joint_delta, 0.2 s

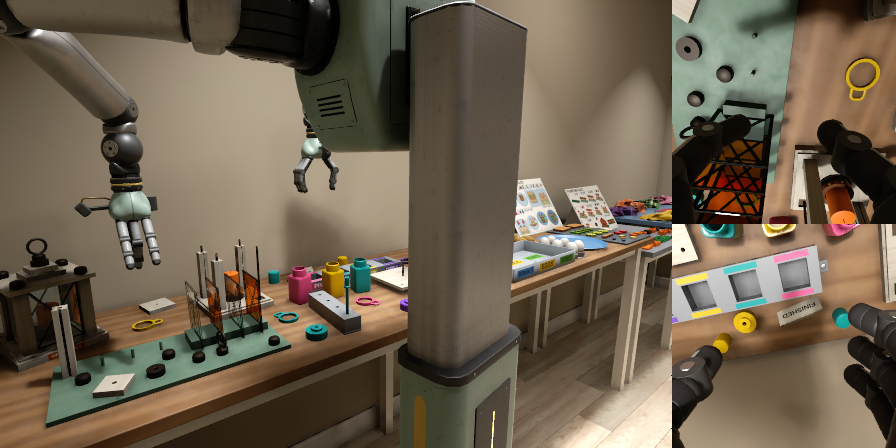R joints 112 38 -116 109 -73 12 86, 504 -196 328, 0 0 -100, 27 96 0, 84, tips 0 -51 145, 23 49 147, 0 51 147, -23 49 147. L joints 103 57 -126 108 -65 0 -47, 469 345 212, -2 0 -100, 99 -10 -2, 44, tips 0 32 145, 23 -102 129, 0 -30 147, -23 -102 129. Torso joints 920. Base. Camera -416 543 426, 74 -65 -18, -66 -75 -2

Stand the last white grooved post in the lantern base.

R497499498499502497500501t500500500i500500500r500500500 L493581513483480488400501t500500500i500500500m500500500r500500500 T503 B500500500
